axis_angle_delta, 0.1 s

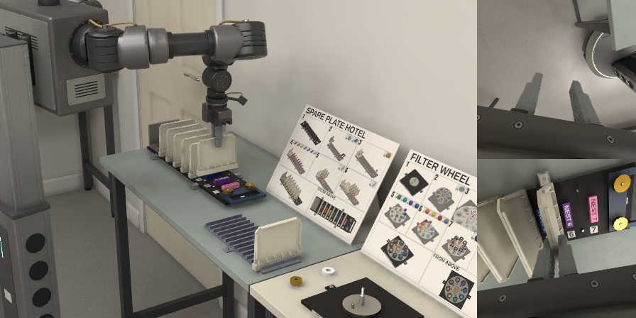R 470 -220 144, -1 1 -100, -18 -98 -1, 7. L 395 392 197, 0 0 -100, -68 -73 0, 40. Base. Camera -912 -1887 947, 62 70 -37, 75 -66 0

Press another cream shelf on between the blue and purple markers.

right position: 0.0 0.0 -1.4; rotation: 0.55 -0.84 0.02 0.4; gripper: 0.0
left position: -0.1 -0.1 0.1
base: 0.0 0.0 0.0
